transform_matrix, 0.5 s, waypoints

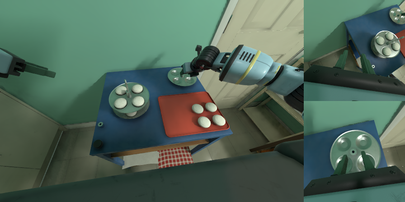R 693 -283 859, 60 2 -80, 4 -100 1, 42. L 548 318 1030, 48 -36 -80, -60 -80 0, 40. Base. Camera 205 -10 1249, 60 -8 -79, -13 -99 0
right matrix: 0.796 0.040 0.605 0.693 0.035 -0.999 0.020 -0.283 0.605 0.005 -0.796 0.859; gripper: 0.042
left matrix: 0.638 -0.605 0.477 0.548 -0.488 -0.796 -0.357 0.318 0.595 -0.005 -0.803 1.030; gripper: 0.040
base: 0.000 0.000 0.000

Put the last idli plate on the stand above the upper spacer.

right matrix: 0.798 0.041 0.602 0.714 0.042 -0.999 0.013 -0.278 0.602 0.015 -0.799 0.832
left matrix: 0.639 -0.605 0.476 0.548 -0.488 -0.796 -0.357 0.318 0.595 -0.005 -0.804 1.030
